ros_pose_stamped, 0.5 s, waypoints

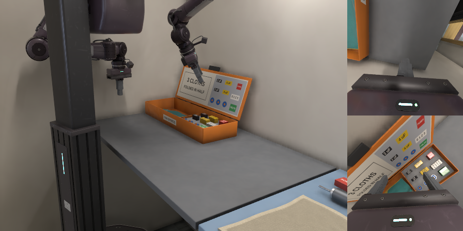R 484 -89 1044, 39 -25 -89, -74 -65 -15, 98. L 255 222 952, 0 0 -100, -100 9 0, 0. Base. Camera -625 -993 1278, 69 67 -29, 70 -72 1
right_pose: {position: {x: 0.4839, y: -0.0893, z: 1.0437}, orientation: {x: 0.878, y: -0.415, z: 0.238, w: 0.029}}
right_gripper: {position: 0.0983}
left_pose: {position: {x: 0.2548, y: 0.2216, z: 0.9522}, orientation: {x: -0.676, y: 0.737, z: 0.000, w: 0.000}}
left_gripper: {position: 0.0000}
base: {forward: 0.0000, left: 0.0000, turn_left: 0.000}

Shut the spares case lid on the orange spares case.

right_pose: {position: {x: 0.5623, y: -0.0576, z: 1.0940}, orientation: {x: 0.924, y: -0.183, z: 0.334, w: 0.042}}
left_pose: {position: {x: 0.2548, y: 0.2217, z: 0.9521}, orientation: {x: -0.676, y: 0.737, z: 0.000, w: 0.000}}
left_gripper: {position: 0.0033}
base: {forward: 0.0000, left: 0.0001, turn_left: 0.000}
